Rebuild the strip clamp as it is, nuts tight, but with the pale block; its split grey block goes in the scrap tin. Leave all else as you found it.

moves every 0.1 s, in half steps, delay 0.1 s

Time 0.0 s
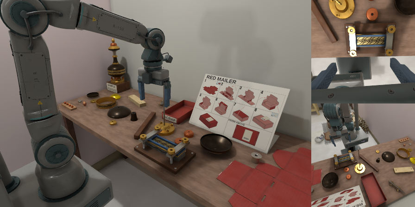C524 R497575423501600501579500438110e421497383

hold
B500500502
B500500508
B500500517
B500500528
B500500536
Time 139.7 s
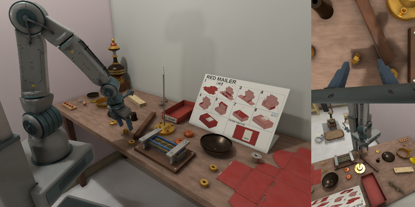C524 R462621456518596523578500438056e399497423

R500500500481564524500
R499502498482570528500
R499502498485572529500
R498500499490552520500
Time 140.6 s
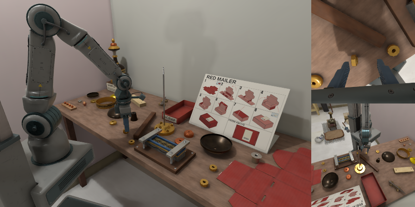C524 R462622456500600500525500403056e408499427

R490524506500504500500
R493532504
R496528501
R499518496
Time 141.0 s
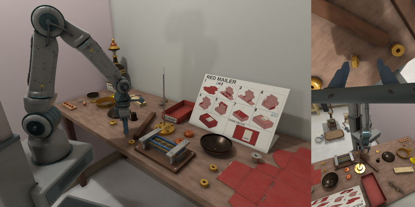C524 R461626457500600500523500403056e411500428

R503506490
R504498487
R504494485
R502492484
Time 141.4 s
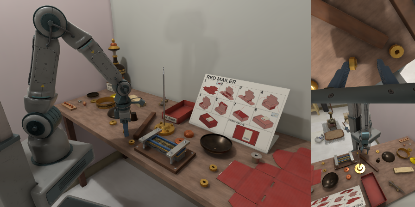C524 R461628455500600500523500403056e413501428

R503490482
R502490486
R503486488
R502482494
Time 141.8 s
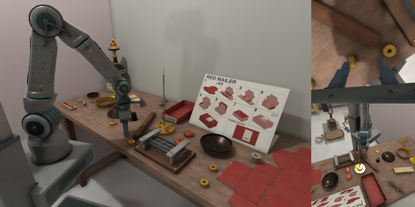C524 R461626452500600500523500403056e411500427

R501480498
R500488500
hold
hold
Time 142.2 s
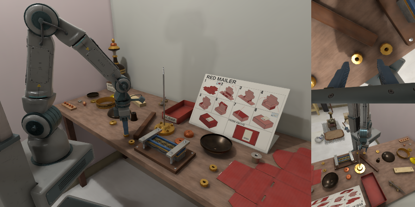C524 R462623451500600500523500403056e408499426

hold
R500480500
R502456499500494500483
R517432490500480500500
R538424477502466501500
